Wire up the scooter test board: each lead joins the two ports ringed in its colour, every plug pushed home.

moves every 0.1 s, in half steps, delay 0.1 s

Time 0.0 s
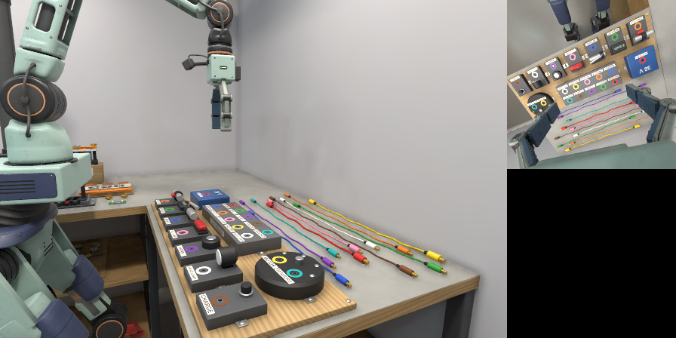C510 R479511451501600500472500596138e397408439

hold
B501498501
B505494503
B509488505
B514483507
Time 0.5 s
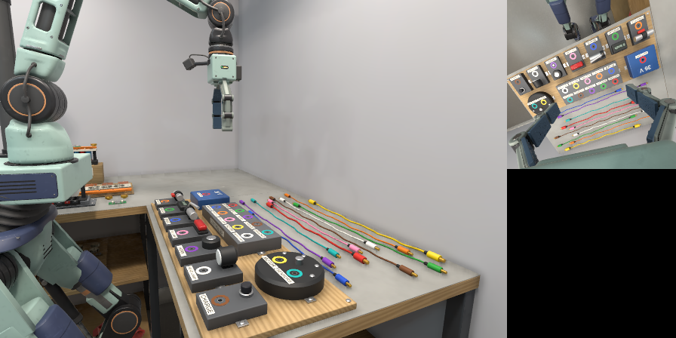C510 R480510450501600500472500596138e398408438

B518477510
B522472513
B523469514
B526467515
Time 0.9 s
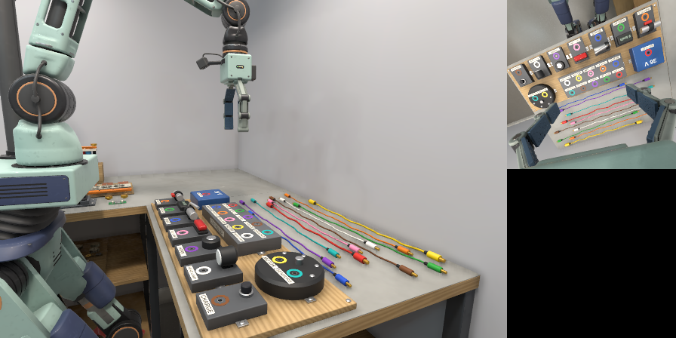C510 R490511446501600500468500595138e408408432

B528465515
B528465516
B527465516
B526466515
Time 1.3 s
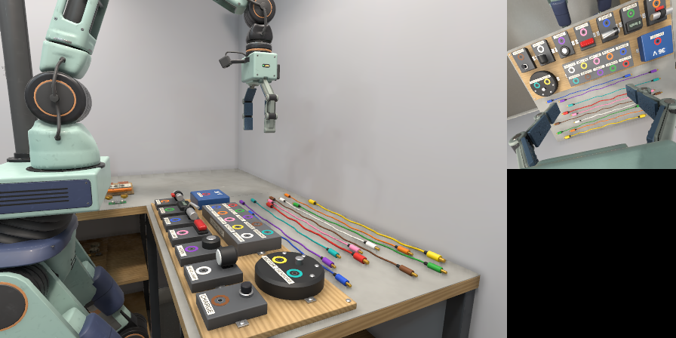C510 R505511441501600500464500593138e423408423

B525469514
B522473512
B518477510
B514482508
